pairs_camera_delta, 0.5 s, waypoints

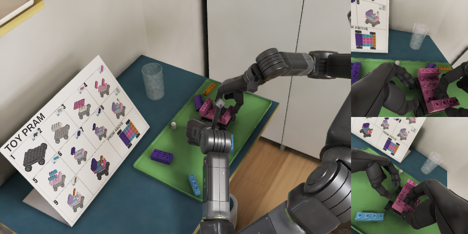R 167 -18 1332, -3 80 60, -89 -29 34, 12, tips 16 31 124, 24 60 125, 9 58 125, -10 43 56, -22 42 51. L 103 29 1335, 44 -2 90, 88 19 -43, 35, tips 15 -21 125, 24 -70 126, 6 -71 125, -10 -40 66, -21 -39 59. Base. Camera 1034, -8 -70 -71

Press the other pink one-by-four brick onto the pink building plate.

R: position x=-3 y=-27 z=-5 rotation rx=-7.6 ry=+0.6 rz=+4.1 grip=+27 thumb thumb_x=-1 thumb_y=-13 thumb_z=+0 index index_x=+0 index_y=+16 index_z=+0 middle middle_x=+0 middle_y=+18 middle_z=+0 ring ring_x=+1 ring_y=-3 ring_z=+5 little little_x=+0 little_y=-3 little_z=+4 | L: position x=-10 y=+13 z=-28 rotation rx=-3.6 ry=+11.3 rz=+18.3 grip=-6 thumb thumb_x=+0 thumb_y=-4 thumb_z=+0 index index_x=+0 index_y=+2 index_z=+0 middle middle_x=+0 middle_y=+3 middle_z=+0 ring ring_x=+0 ring_y=+0 ring_z=+1 little little_x=+0 little_y=+0 little_z=+0 | base forward=+0 left=+0 turn_left=+0.0
